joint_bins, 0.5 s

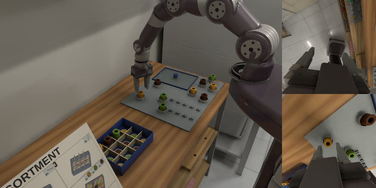R joints 63 54 27 67 0 31 20, 271 -606 82, 0 -1 -100, -99 -13 0, 46. L joints 7 24 10 110 0 35 -7, 426 231 267, 0 0 -100, 0 -100 0, 94. Torso joints 811. Base. Camera 682 311 727, -34 -76 -56, -91 40 0

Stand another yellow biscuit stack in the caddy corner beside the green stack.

127 126 129 130 128 126 131 124 128 128 128 128 128 128 128 255 128 128 128 128
